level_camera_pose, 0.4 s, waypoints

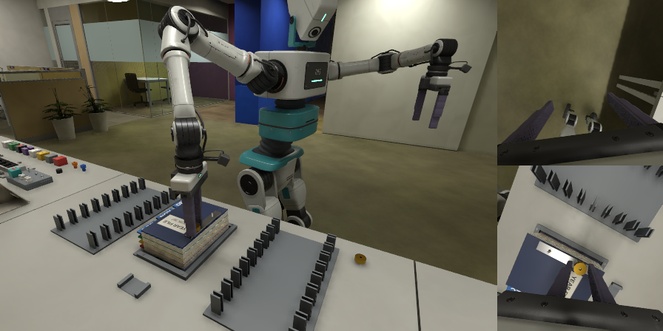R -140 415 583, 0 100 0, -16 0 -99, 38. L 686 211 1000, 0 100 0, -14 0 -99, 128. Base. Camera 512, 0 38 93, 100 -1 0
R465604396500600500484500401038 L672553500500600500486500401128 B500500500

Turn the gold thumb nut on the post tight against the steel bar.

R465604396500600500484500401029
